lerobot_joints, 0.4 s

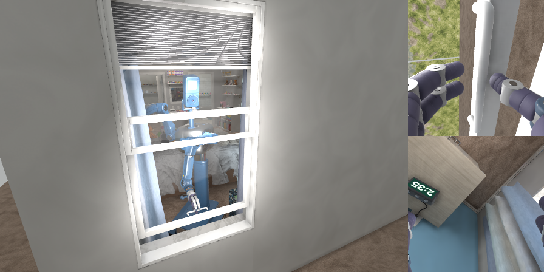R joints 161 0 79 0 -82 -90, 547 -225 1242, -1 0 -100, 0 100 0, 126, tips 0 -75 146, 12 74 147, -12 74 147. L joints 106 -8 86 -116 -54 162, 688 326 868, 63 66 -41, -28 -30 -91, 27, tips 0 23 145, 12 -20 147, -12 -20 146. Torso joints 740. Camera 1686 832 1700, -88 -39 -27, -39 92 -3
{"right_j1.pos": 161.4, "right_j2.pos": 0.0, "right_j3.pos": 79.0, "right_j4.pos": 0.0, "right_j5.pos": -81.7, "right_j6.pos": -90.0, "right_grip.pos": 100, "right_thumb_x.pos": 0.0, "right_thumb_y.pos": -74.9, "right_thumb_z.pos": 145.6, "right_index_x.pos": 11.5, "right_index_y.pos": 73.6, "right_index_z.pos": 146.7, "right_middle_x.pos": -11.5, "right_middle_y.pos": 73.6, "right_middle_z.pos": 146.7, "left_j1.pos": 106.1, "left_j2.pos": -8.3, "left_j3.pos": 85.8, "left_j4.pos": -116.2, "left_j5.pos": -54.2, "left_j6.pos": 162.5, "left_grip.pos": 21, "left_thumb_x.pos": 0.0, "left_thumb_y.pos": 23.4, "left_thumb_z.pos": 145.2, "left_index_x.pos": 11.5, "left_index_y.pos": -20.2, "left_index_z.pos": 146.6, "left_middle_x.pos": -11.5, "left_middle_y.pos": -20.5, "left_middle_z.pos": 146.5, "t1.pos": 740.3}

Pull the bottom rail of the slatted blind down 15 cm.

{"right_j1.pos": 161.5, "right_j2.pos": -0.1, "right_j3.pos": 78.9, "right_j4.pos": 0.1, "right_j5.pos": -81.7, "right_j6.pos": -90.0, "right_grip.pos": 100, "right_thumb_x.pos": 0.0, "right_thumb_y.pos": -74.9, "right_thumb_z.pos": 145.6, "right_index_x.pos": 11.5, "right_index_y.pos": 73.6, "right_index_z.pos": 146.8, "right_middle_x.pos": -11.5, "right_middle_y.pos": 73.6, "right_middle_z.pos": 146.8, "left_j1.pos": 115.8, "left_j2.pos": -14.3, "left_j3.pos": 100.3, "left_j4.pos": -117.0, "left_j5.pos": -58.1, "left_j6.pos": 168.5, "left_grip.pos": 40, "left_thumb_x.pos": 0.0, "left_thumb_y.pos": 34.4, "left_thumb_z.pos": 145.2, "left_index_x.pos": 11.5, "left_index_y.pos": -32.9, "left_index_z.pos": 146.5, "left_middle_x.pos": -11.5, "left_middle_y.pos": -33.3, "left_middle_z.pos": 146.5, "t1.pos": 740.3}
